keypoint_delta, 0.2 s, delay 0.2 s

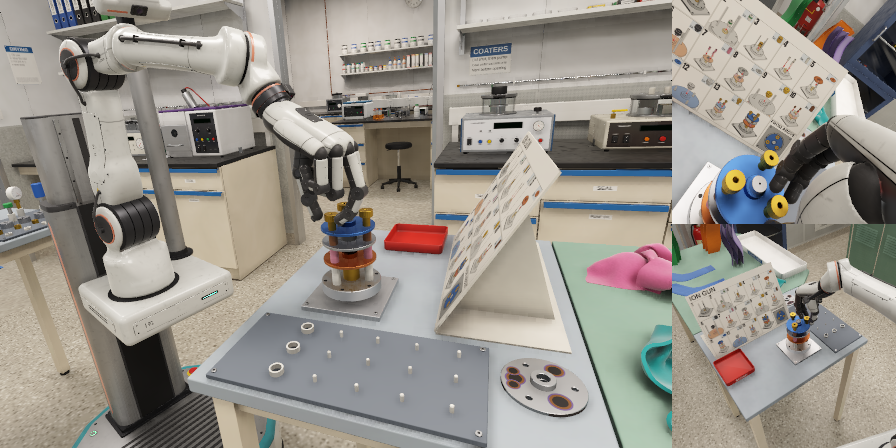R -26 199 642, -1 100 0, 90 1 -43, 29, tips 21 41 177, 34 92 178, 9 91 178, -14 57 93, -30 55 84. Base. Camera 373, -2 33 94, 100 7 0

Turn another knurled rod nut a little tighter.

R500499500508501495492500503t500505500i500496500m500496500r500500500l500501500 B500500500
